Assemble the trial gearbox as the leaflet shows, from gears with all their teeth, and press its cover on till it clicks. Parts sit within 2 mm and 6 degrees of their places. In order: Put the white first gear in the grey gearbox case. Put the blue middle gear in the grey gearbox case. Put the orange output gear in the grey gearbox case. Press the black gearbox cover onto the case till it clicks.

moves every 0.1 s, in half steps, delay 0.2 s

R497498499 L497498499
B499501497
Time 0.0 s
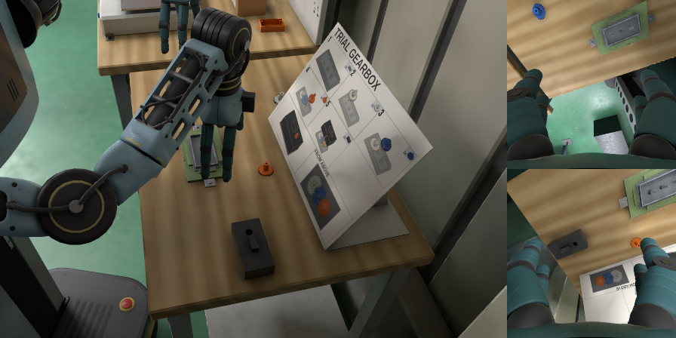C547 R489639388500600500514500599112t519434631i519566631m481566631r481434631e446612332 L464624460500600500485500401112t519566631i519434631m481434631r481566631e409596506

B496505489
B491510479
R496498500 B487515468
B483519458
B480524448
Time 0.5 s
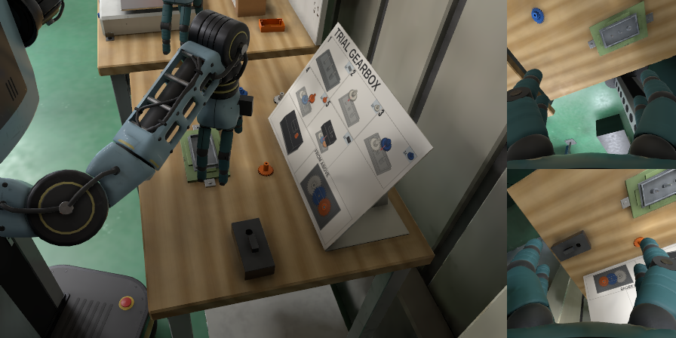C547 R488639386499600500519500598112t519434631i519566631m481566631r481434631e443612332 L466624459500600500481500402112t519566631i519434631m481434631r481566631e411597507

B477528440
B474532433
B472534428
B471536423
B470538420
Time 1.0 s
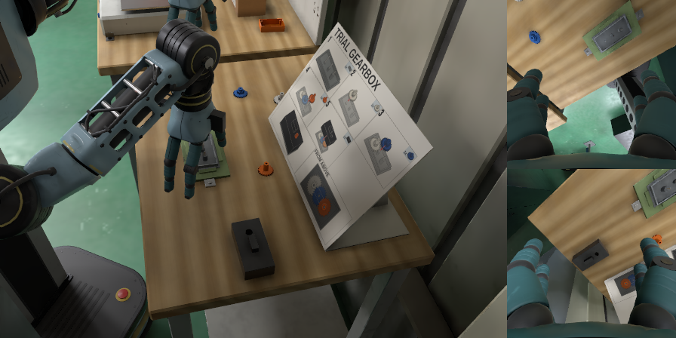C547 R478639378499600500537500593112t519434631i519566631m481566631r481434631e423612334 L471624455500600500463500407112t519566631i519434631m481434631r481566631e427597511

B469539419
B470538420
B471537421
B471535424
B473533429
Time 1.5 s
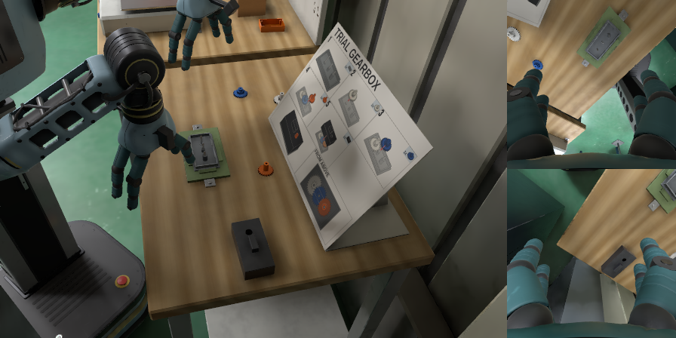C547 R459639370500600500564500577112t519434631i519566631m481566631r481434631e395612344 L477624445500600500435500424112t519566631i519434631m481434631r481566631e451596513

B475530436
B478527443
B481523451
B485518461
B488513471
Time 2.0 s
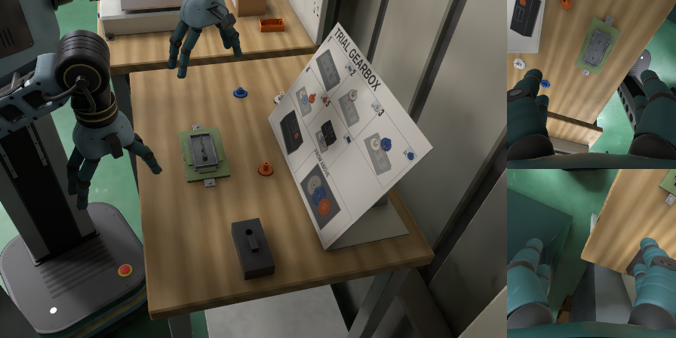C547 R444639368500600500581500559112t519434631i519566631m481566631r481434631e375612358 L479624436500600500419500442112t519566631i519434631m481434631r481566631e471596508

L495498498 B492508482
B497503492
hold
hold
hold
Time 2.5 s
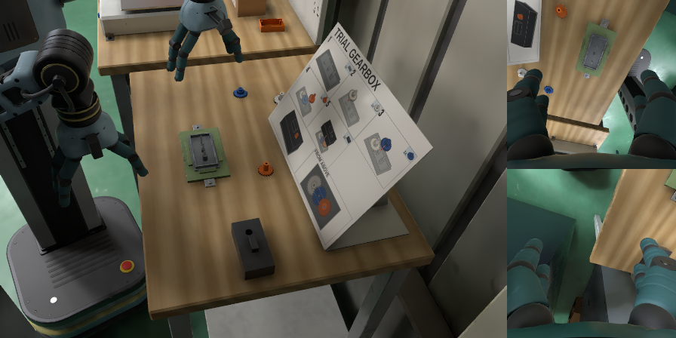C547 R439639368500600500585500552112t519434631i519566631m481566631r481434631e368612365 L479624434500600500415500448112t519566631i519434631m481434631r481566631e479596504

hold
hold
hold
hold
hold
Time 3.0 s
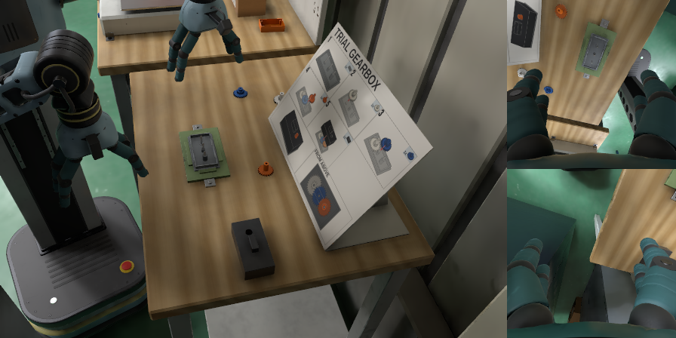C547 R439639368499600500585500552112t519434631i519566631m481566631r481434631e368612365 L479624433500600500415500448112t519566631i519434631m481434631r481566631e478596505

L505506513t500488500i500512500m500512500r500488500
L514516529
L527532551500504500500t500489500i500511500m500511500r500489500e472550537
L539544568500508500500t500489499i500510499m500510499r500490499e461562546
L548554580500518500500t500489500i500511500m500511500r500489500e449570555
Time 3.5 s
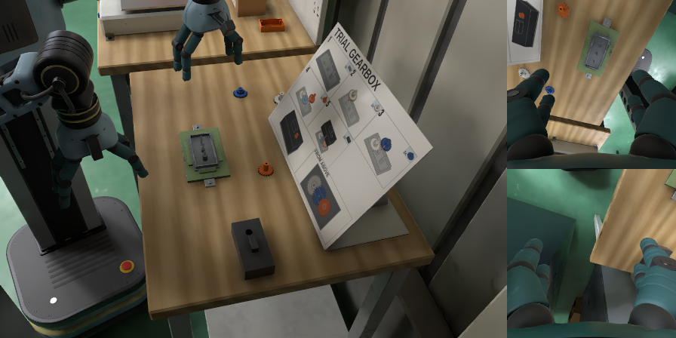C547 R439639368500600500585500552112t519434631i519566631m481566631r481434631e368612365 L481626436500600500415500448095t519555631i519444632m481444631r481556632e477598506

L551558589500528500500t500489500i500511500m500511500r500489500e439562557
L554562595501534497500t500488500i500512500m500512500r500488500
L554560597501536497500t500488500i500511500m500511500r500489500
L556562596501538497500t500488500i500511500m500511500r500489500
L556562596501538497500t500488500i500512500m500512500r500488500
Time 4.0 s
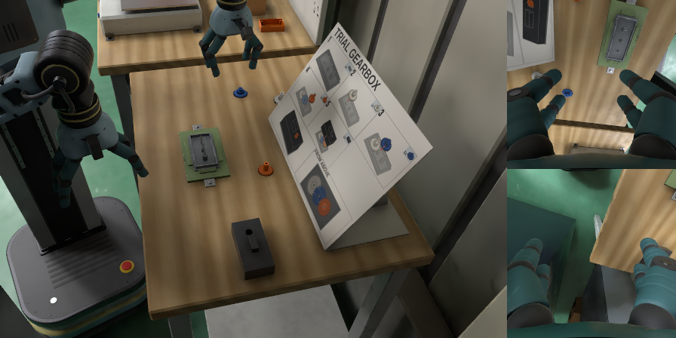C547 R439639368500600500585500552112t519434631i519566631m481566631r481434631e368612365 L492638454499600499407499463064t519539631i519459631m481459631r481541631e466612518

L557562598501538497500t500489500i500512500m500512500r500488500
L555560598503538497500t500495500i500511500m500511500r500489500
L559560597503538497500t500496500i500506500m500506500r500494500
L561560596503538497500i500502499m500502499r500498499e475516508
L567560589501538497500t500492498i500509497m500509497r500491497e489514500
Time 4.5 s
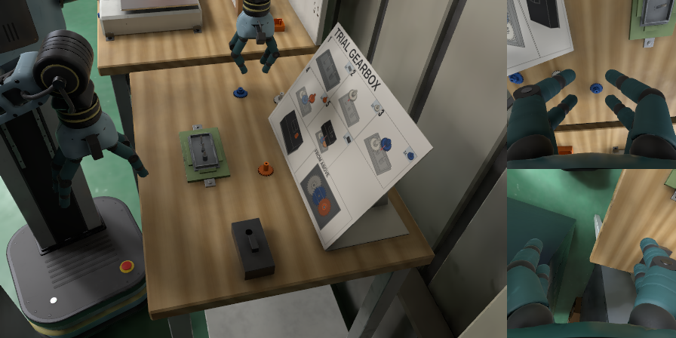C547 R439639368500600500585500552112t519434631i519566631m481566631r481434631e368612365 L505652474499600499400499490033t519524631i519475631m481475631r481525631e454619525

L572562581501536497500t500499500i500502500m500502500r500498500
L569568565501528497500t500501500
L562572546503518497500
L540566525503510497500e518508486
L521552504e510522483
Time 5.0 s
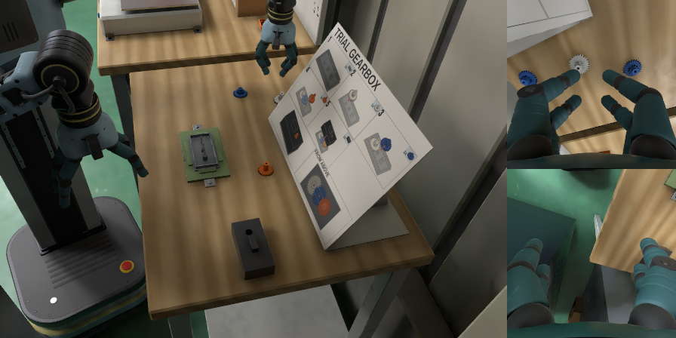C547 R439639368500600500585500552112t519434631i519566631m481566631r481434631e368612365 L520666491499600499401499515026t519521631i519479631m481479631r481521631e452620526

L507532497
hold
L497502499499500498500
hold
hold
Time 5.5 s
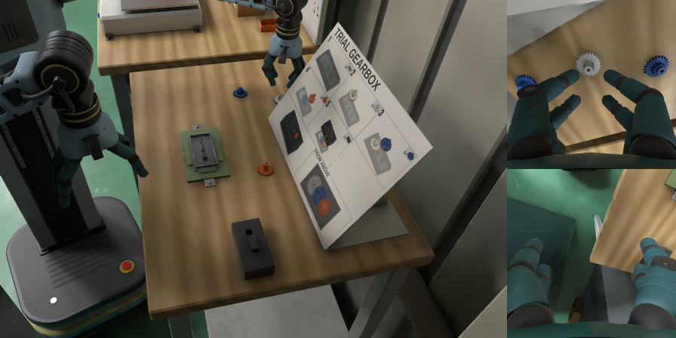C547 R439639368500600500585500552112t519434631i519566631m481566631r481434631e368612365 L524675492500600501402499518028t519522631i519478631m481478631r481522631e454623523

L498498501
hold
hold
L496496502
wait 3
L499502503t500499500i500501500m500501500r500499500
L500508504t500492498i500513496m500513496r500487496
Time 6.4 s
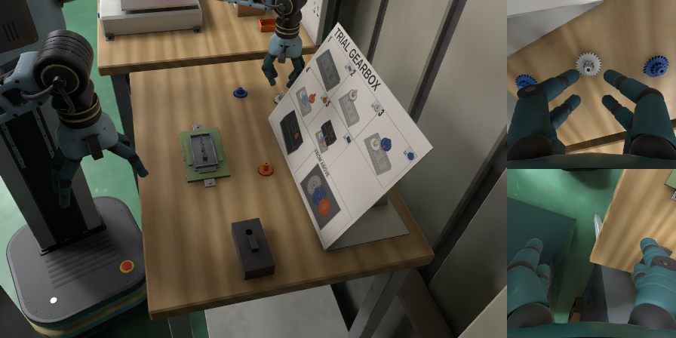C547 R439639368499600500585500552112t519434631i519566631m481566631r481434631e368612365 L524675492500600500402500518028t519522631i519478631m481478631r481522631e454623523

L502518506t500497500i500503500m500503500r500497500
L503528507500498500500t500489496i500518493m500518493r500482493
L502536506t500502501i500497501m500497501r500503501
L502538504
L499532503
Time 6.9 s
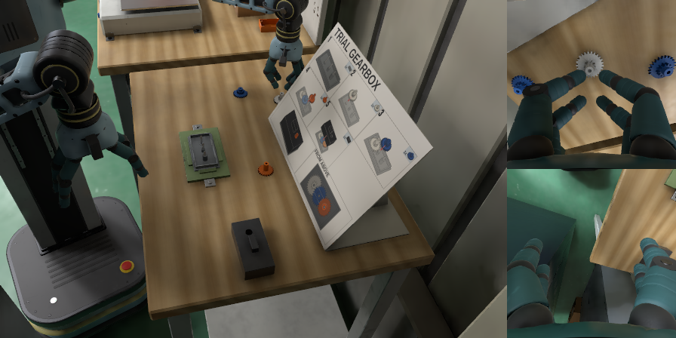C547 R439639368500600500585500552112t519434631i519566631m481566631r481434631e368612365 L525679493500600500402500518009t519514629i519489628m481489628r481511628e454623523

L498522501t500502501
L496512502i500498501m500498501r500502501
hold
hold
hold
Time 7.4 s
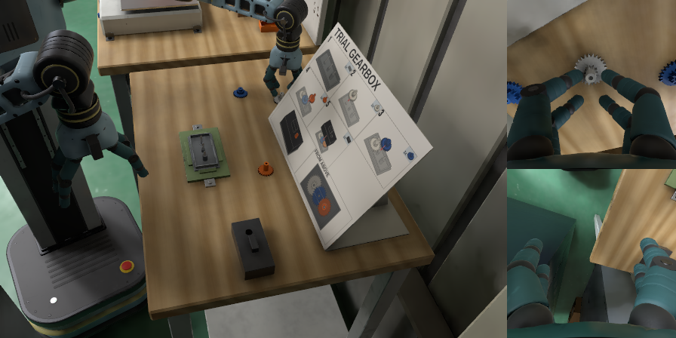C547 R439639368500600500585500552112t519434631i519566631m481566631r481434631e368612365 L525685494500600500402500518021t519519631i519482631m481482631r481518631e454624522

L500498500t500495500i500505500m500505500r500495500
hold
L500500500t500495500i500505500m500505500r500495500
Lt500495500i500505500m500505500r500495500
Lt500498499i500502499m500502499r500498499
Lt500495498i500507497m500507497r500493497
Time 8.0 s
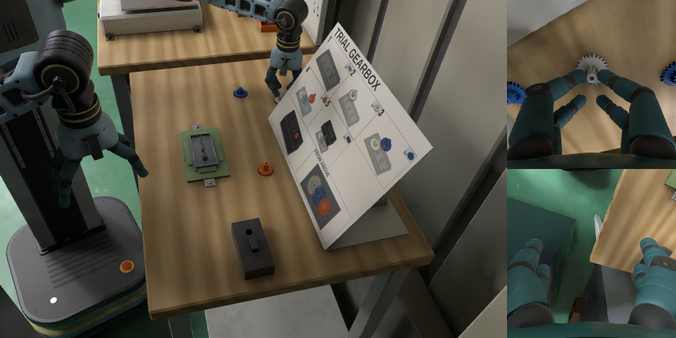C547 R439639368499600500585500552112t519434631i519566631m481566631r481434631e368612365 L526685494500600500402500518011t519514631i519486631m481486631r481514631e454624522

Lt500495498i500508497m500507497r500493497
Li500508497m500507498r500493498
Lt500495498i500508497
L496494502i500508497m500503499
L496480502i500509497m500503499r500497499
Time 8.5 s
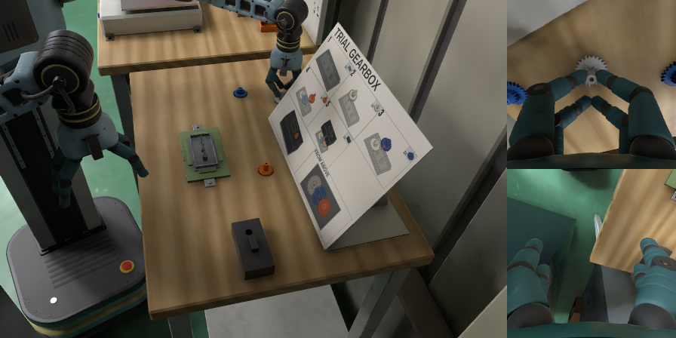C547 R439639368499600500585500552112t519434631i519566631m481566631r481434631e368612365 L526685494500600500402500518007t519512631i519488630m481493629r481507629e454624522

L496460500t500495498
L492430497500504500500
L482412492500508500500i500507498m500502499r500498499
L453420476500516500500i500508497m500503499r500497499
L424444456500522500500t500494498i500510496m500504498r500496498
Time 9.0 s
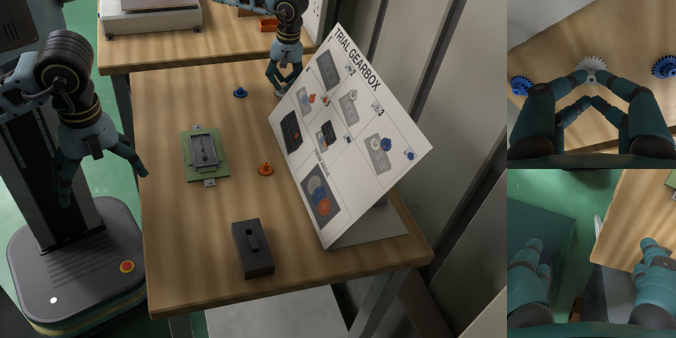C547 R439639368499600500585500552112t519434631i519566631m481566631r481434631e368612365 L525677493500600500402500519007t519511630i519488631m481493629r481507629e454623523

L406470434500526500500
L402486419501528502500e473518507
L405496409499528503500e486514502
L407500404499528503500
L408500401499530503500
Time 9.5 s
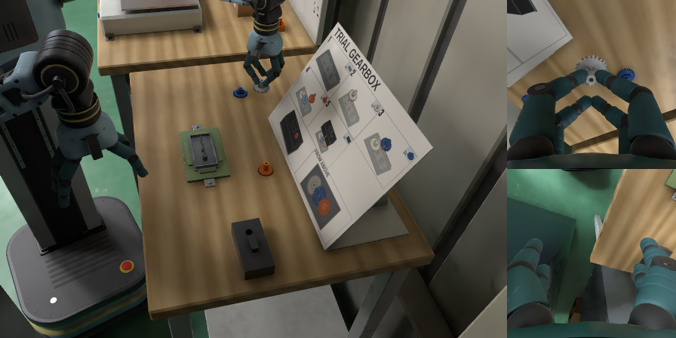C547 R439639368499600500585500552112t519434631i519566631m481566631r481434631e368612365 L509668482501600501406501535007t519511630i519488631m481494629r481506629e448623526

L408498401499530503500
L408498401499530503500
L408500401498528501500
L411506404498522501500
L420512414496516502500
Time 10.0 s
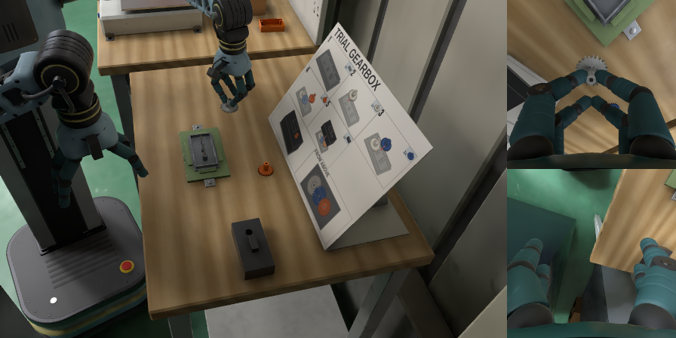C547 R439639368499600500585500552112t519434631i519566631m481566631r481434631e368612365 L490668461501600501416500554007t519511630i519488631m481494629r481506629e449624525

L439522436
L463528461
L481524484
L491512495
Lt500496499i500508497m500502499r500498499
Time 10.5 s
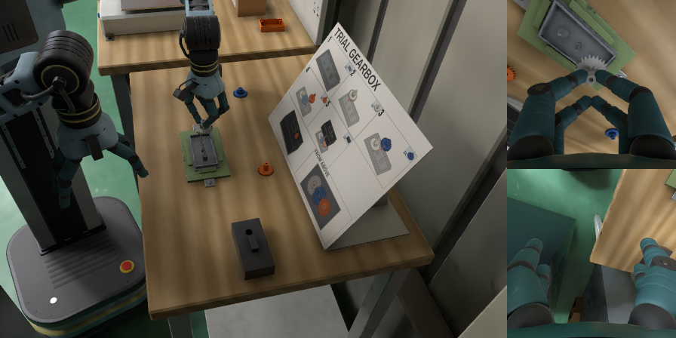C547 R439639368499600500585500552112t519434631i519566631m481566631r481434631e368612365 L477672446501600500421501562007t519511630i519488631m481494629r481506629e459621521

Lt500498499i500505498m500499500r500501500
hold
hold
L495500498t500497499
L492502497
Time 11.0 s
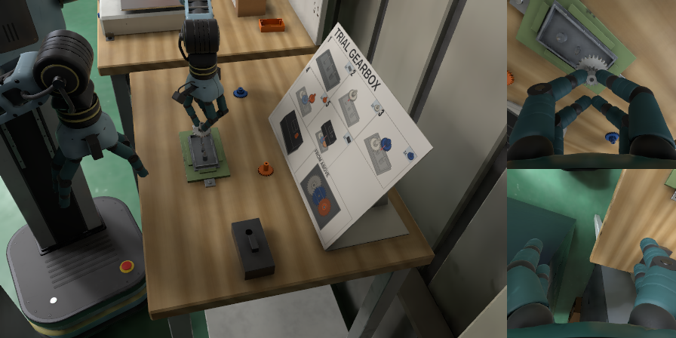C547 R439639368499600500585500552112t519434631i519566631m481566631r481434631e368612365 L476673446500600499421501562008t519512631i519488631m481492629r481508629e459621520

L490504497
L492506497
L493508499
L496510500
L498512501
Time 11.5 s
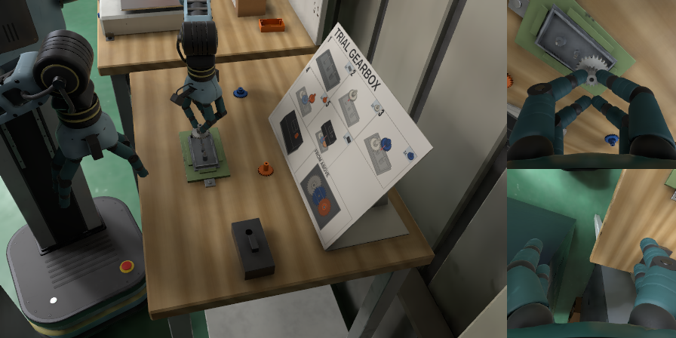C547 R439639368499600500585500552112t519434631i519566631m481566631r481434631e368612365 L475674445500600499421501562008t519512631i519488631m481492629r481508629e459621520

L498512501
L498512501
L498514501
L498516501
L498494501t500495499i500506498m500502500r500498500
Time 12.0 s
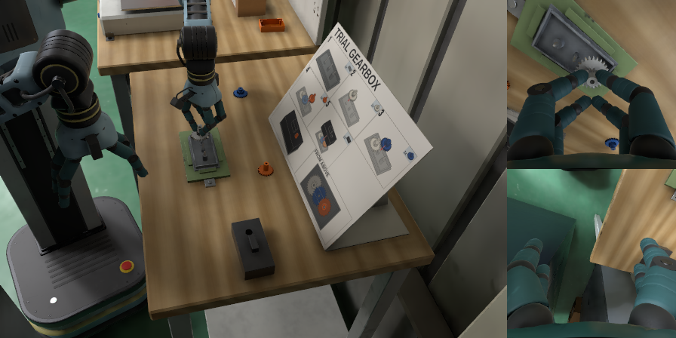C547 R439639368500600500585500552112t519434631i519566631m481566631r481434631e368612365 L475677445500600499421501562007t519512631i519489630m481492629r481508629e459621520

hold
Lt500496499
Lr500498499
hold
hold
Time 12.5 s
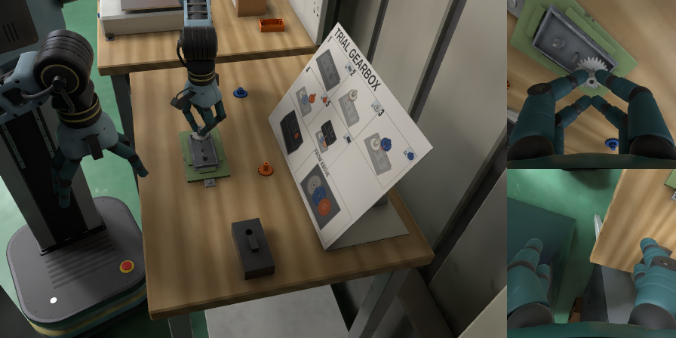C547 R439639368500600500585500552112t519434631i519566631m481566631r481434631e368612365 L475677445500600499421501562006t519511631i519489630m481493629r481507629e459621520

L498494501
L498490501
L496486502
L496486502
hold
L498494501
hold
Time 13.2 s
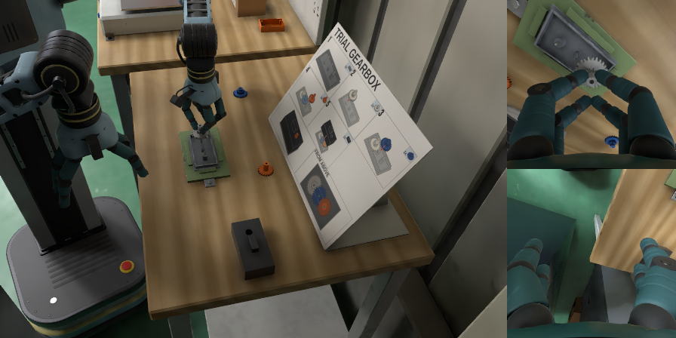C547 R439639368500600500585500552112t519434631i519566631m481566631r481434631e368612365 L475675445500600499421501562006t519511631i519489630m481493629r481507629e459621520

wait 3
L497500499
hold
L498502501
L498504501
L496508502
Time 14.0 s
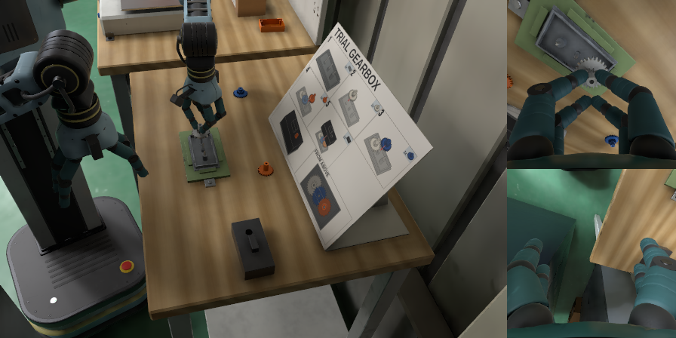C547 R439639368499600500585500552112t519434631i519566631m481566631r481434631e368612365 L475675445500600499421501562006t519511631i519489630m481493629r481507629e459621520

L496512502
L498512501
L498512501
L498512501
L496512502
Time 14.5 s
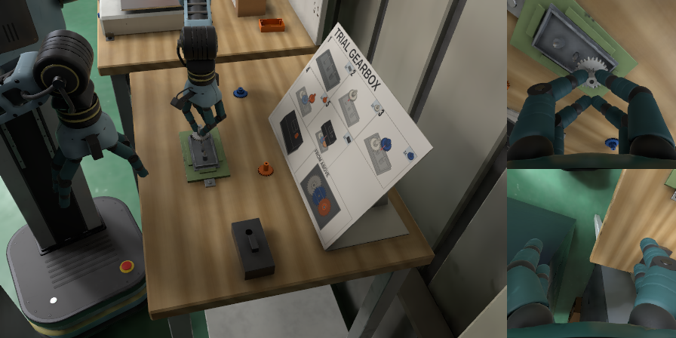C547 R439639368500600500585500552112t519434631i519566631m481566631r481434631e368612365 L475677445500600499421501562006t519511631i519489630m481493629r481507629e459621520

L496514500
L497512499
L498512501
L498512501
L496514502
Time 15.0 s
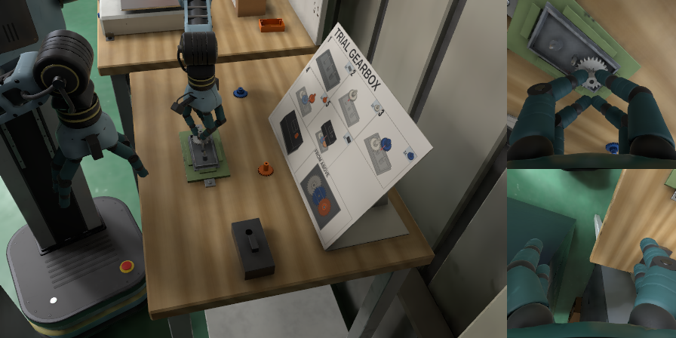C547 R439639368500600500585500552112t519434631i519566631m481566631r481434631e368612365 L475680445500600499421501562006t519511631i519489630m481493629r481507629e460621520

L498512501
hold
L498502501
hold
hold
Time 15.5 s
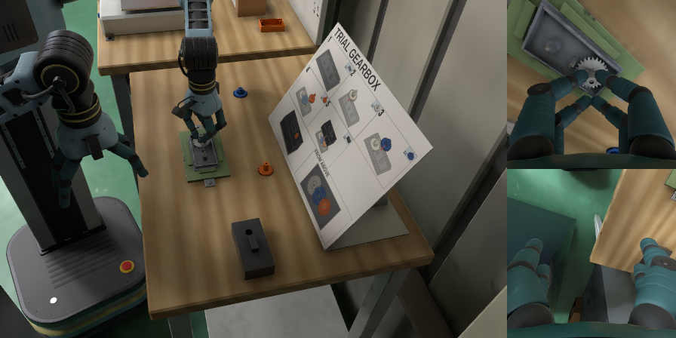C547 R439639368499600500585500552112t519434631i519566631m481566631r481434631e368612365 L475683445500600499421501562006t519511631i519489630m481493629r481507629e460621520

Lt500497499i500504499r500499500
L498496501t500499500i500501500m500501500
L498494501t500501500i500499500m500499500r500501500
L498490501t500504500i500497500m500496500r500503500
L498476501t500506500i500495500m500493500r500506500
L500460504t500510500i500490500m500488501r500512501
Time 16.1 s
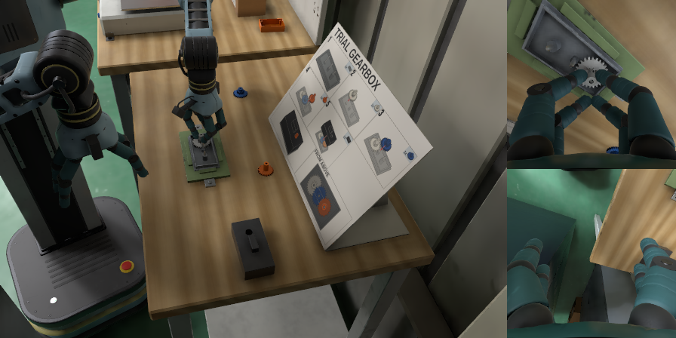C547 R439639368499600500585500552112t519434631i519566631m481566631r481434631e368612365 L475682445500600499421501562009t519512631i519487631m481492630r481508629e460621520

L511444521500496500500i500493500m500489501r500511501
L527438545502488499500t500504500i500495500m500492501r500509501
L545450574503472501500t500501500
L558468595503456501500
L567484607502442499500
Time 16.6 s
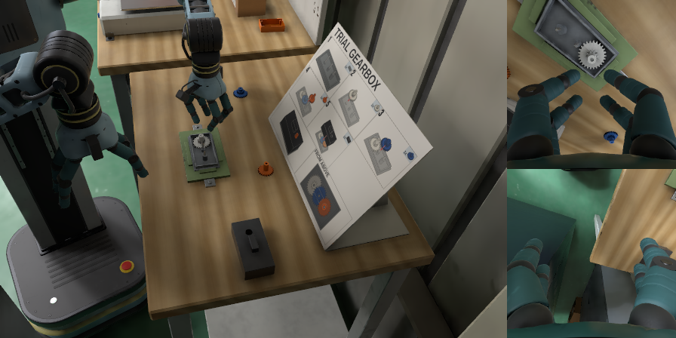C547 R439639368499600500585500552112t519434631i519566631m481566631r481434631e368612365 L479673449500600499419501559027t519522631i519479631m481480631r481520630e456622522

L569492610502436499500
L569496610502432499500m500499500
L567500611502432499500
L568500613504432498500
L568500613504432498500
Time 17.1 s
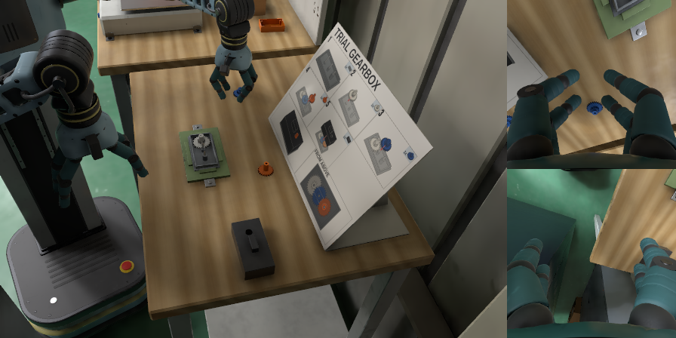C547 R439639368500600500585500552112t519434631i519566631m481566631r481434631e368612365 L493669471500600499402500519028t519522631i519478631m481479631r481521631e443626527

L572498609502432499500
L579498604502432499500
L591498590502432499500
L602500575504432498500
L614498551504432498500
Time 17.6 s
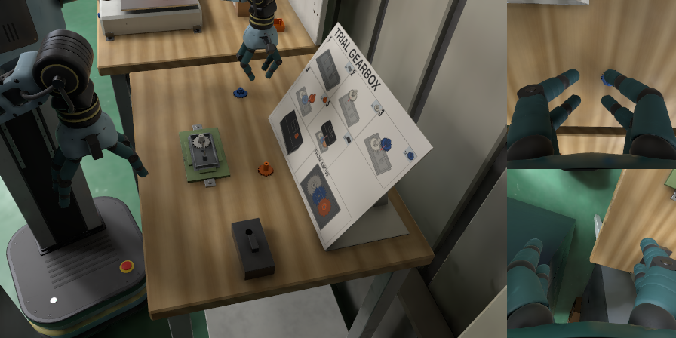C547 R439639368500600500585500552112t519434631i519566631m481566631r481434631e368612365 L510670494499600499405499469028t519522631i519478631m481478631r481521631e441627528

L622500528503432497500
L625502505503434497500
L622506487503440497500
L609516477503456497500
L595528472503470497500e585452418
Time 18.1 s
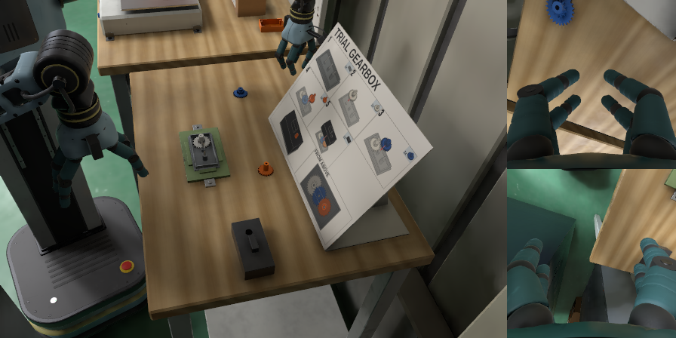C547 R439639368500600500585500552112t519434631i519566631m481566631r481434631e368612365 L535671502498600499431498428028t519522631i519478631m481478631r481521631e459622520

L566532475502482495500e563462433
L539530480
L517520489
L507510495
L500502500
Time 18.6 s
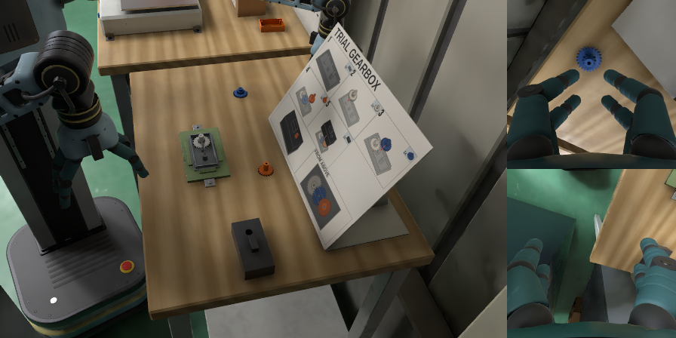C547 R440639368500600500585500552112t519434631i519566631m481566631r481434631e368612365 L551678496498600500445499416028t519522631i519478631m481478631r481521631e476613505

hold
hold
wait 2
L494496500
L491496499
hold
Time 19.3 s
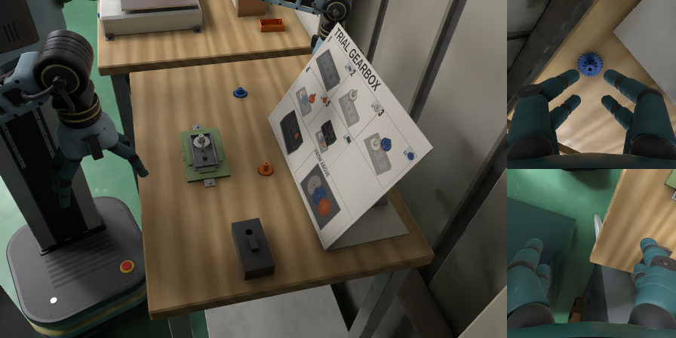C547 R439639368499600500585500552112t519434631i519566631m481566631r481434631e368612365 L552679495499600500445500416028t519522631i519478631m481478631r481521631e477612504

hold
hold
hold
L494504502499494498500t500498500i500502500m500501500
L494514502499488498500t500495499i500507498m500506499r500494499
L495524504499484498500t500497500i500503500m500503500r500497500
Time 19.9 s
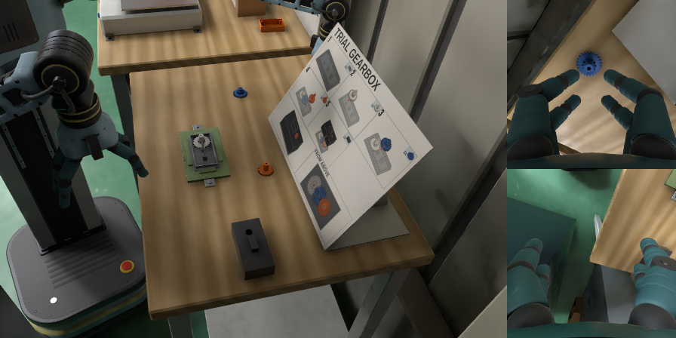C547 R439639368499600500585500552112t519434631i519566631m481566631r481434631e368612365 L552679495499600500445500416028t519522631i519478631m481478631r481521631e476612504

L495530504499486498500t500497499i500504499m500504499r500496499
L494526502499490498500t500500501i500499501m500499501r500501501
L496520500m500500501r500501501
L496510500r500501501
hold
